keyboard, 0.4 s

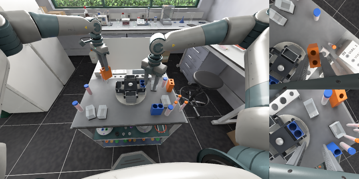R 100 419 405, 0 100 0, 76 0 -65, 54. L -218 389 559, 0 100 -1, -74 0 67, 36. Base. Camera 601, 0 75 66, 100 0 0

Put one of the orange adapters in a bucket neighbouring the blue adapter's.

R> d15 f1 s35 e16 L> d66 r21 w7 e17 x10
